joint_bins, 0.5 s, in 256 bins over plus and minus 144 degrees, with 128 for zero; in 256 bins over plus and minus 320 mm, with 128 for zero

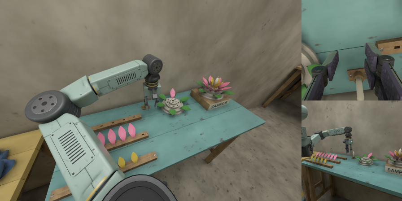R joints -41 105 76 111 72 97 111, 652 -127 941, 2 0 -100, 5 100 0, 41. Torso joints 611. Base. Camera 238 -20 1349, 74 -18 -65, -24 -97 0

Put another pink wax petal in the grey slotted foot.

109 126 122 142 124 129 126 86 128 128 128 128
